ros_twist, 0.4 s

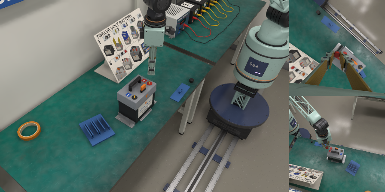R 842 -383 225, 0 0 -100, 85 53 0, 26. Base. Camera 1580 75 932, -58 -38 -72, -58 81 3

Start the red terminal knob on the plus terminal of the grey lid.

twist: {linear: {x: 0.078, y: 0.039, z: -0.003}, angular: {x: 0.01, y: 0.00, z: 0.74}}
gripper: {position: 0.022}
cmd_vel: {linear: {x: 0.000, y: 0.000}, angular: {z: 0.000}}
